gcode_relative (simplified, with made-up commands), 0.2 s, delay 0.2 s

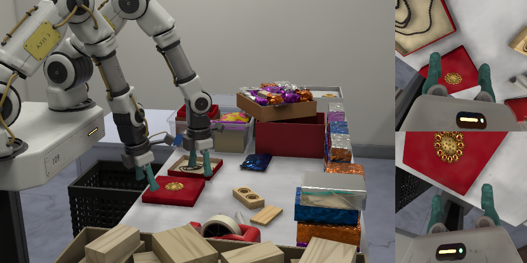R 289 111 60, 14 14 -98, 70 -72 0, 72. L 408 226 61, 0 0 -100, 69 -72 0, 72. Camera 710 -1063 605, -22 92 -31, 97 22 -2

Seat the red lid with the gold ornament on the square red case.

T1 G91 G1 X1.4 Y0.7 Z-15.8 A-0.1 B-0.5 C0.1 S72.0
T2 G91 G1 X-0.7 Y-1.8 Z-15.0
